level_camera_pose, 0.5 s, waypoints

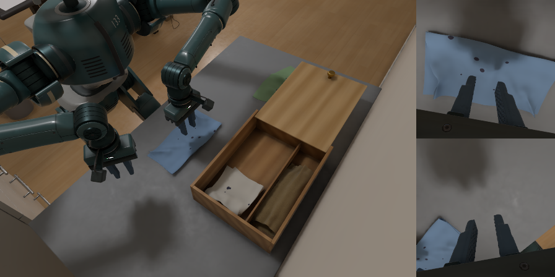R -262 624 361, 0 100 1, -96 1 -28, 26. L -105 673 543, 3 100 -1, -62 1 -78, 30. Base. Camera 739, -5 80 59, 100 6 0
R434656340500600501404501472026 L474668386503600499438501422030 B500500500

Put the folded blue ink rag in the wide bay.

R434656338500600500402500482026 L473669383503600499438501421030
